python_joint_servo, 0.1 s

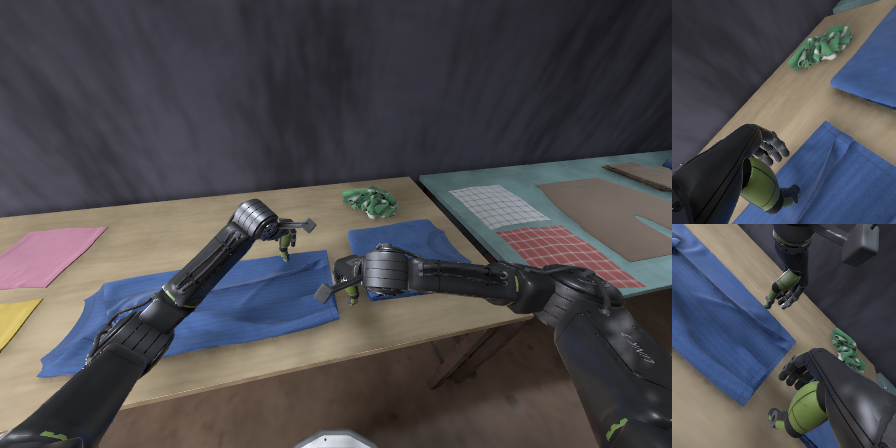R joints 69 32 -81 122 40 -81 65, 423 -25 886, 0 0 -100, 92 40 0, 42, tips 15 19 124, 21 75 125, 4 75 125, -12 76 122, -28 78 109. L joints 48 26 -41 100 28 -90 38, 558 138 893, -1 0 -100, -100 6 1, 42, tips 15 -18 124, 21 -75 125, 4 -75 125, -13 -76 121, -28 -77 109. Torso joints 393. Base. Head 0 40. Camera 108 0 1371, 76 0 -64, 0 -100 0
right.servo_j([1.197, 0.559, -1.416, 2.137, 0.692, -1.415, 1.136])
right.gripper.move(0.042)
right.move_thumb(0.015, 0.019, 0.124)
right.move_index(0.021, 0.075, 0.125)
right.move_middle(0.004, 0.075, 0.125)
right.move_ring(-0.012, 0.076, 0.122)
right.move_little(-0.028, 0.078, 0.109)
left.servo_j([0.831, 0.449, -0.717, 1.745, 0.493, -1.567, 0.668])
left.gripper.move(0.042)
left.move_thumb(0.015, -0.018, 0.124)
left.move_index(0.021, -0.075, 0.125)
left.move_middle(0.004, -0.075, 0.125)
left.move_ring(-0.013, -0.076, 0.121)
left.move_little(-0.028, -0.077, 0.109)
torso.move(0.393)
base.move(0.000, 0.000, 0.000)
head.move(0.000, 0.699)

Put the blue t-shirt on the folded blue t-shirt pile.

right.servo_j([1.183, 0.525, -1.433, 2.138, 0.667, -1.419, 1.152])
right.gripper.move(0.041)
right.move_ring(-0.012, 0.075, 0.121)
right.move_little(-0.027, 0.078, 0.109)
left.servo_j([0.868, 0.347, -0.764, 1.616, 0.433, -1.519, 0.677])
left.move_thumb(0.015, -0.017, 0.124)
left.move_index(0.021, -0.075, 0.126)
head.move(0.001, 0.699)
